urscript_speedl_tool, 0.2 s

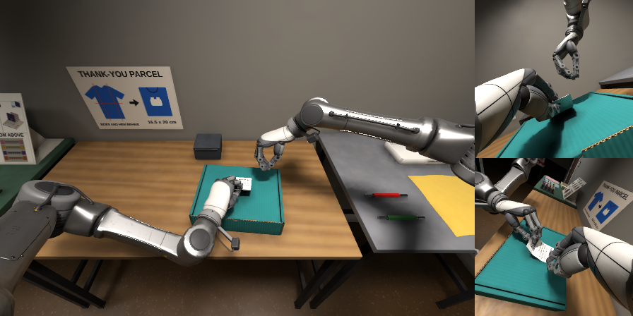R 97 472 478, -7 98 -16, -97 -3 26, 0, tips 18 46 134, 25 57 135, 6 55 134, -11 55 131. L 1 523 421, 37 64 67, -9 74 -66, 0, tips 18 -46 133, 24 -58 134, 7 -57 135, -11 -46 60. Base. Head 0 42. Camera 1443, 0 67 74, 100 0 0

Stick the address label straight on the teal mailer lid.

speedl(in_tool([0.006, 0.050, 0.026, 0.00, 0.00, 0.00]), a=5) # right
rq_move(255) # right
set_thumb([0.000, 0.000, 0.000]) # right
set_index([0.000, 0.000, 0.000]) # right
set_middle([0.000, 0.000, 0.000]) # right
set_ring([0.000, 0.000, 0.000]) # right
speedl(in_tool([-0.004, 0.011, 0.002, 0.00, 0.00, 0.00]), a=5) # left
rq_move(255) # left
set_thumb([0.000, 0.000, 0.000]) # left
set_index([0.000, 0.000, 0.000]) # left
set_middle([0.000, 0.000, 0.000]) # left
set_ring([0.000, 0.000, 0.000]) # left
set_base([0.000, 0.000, 0.00])
set_head([0.00, 0.00])
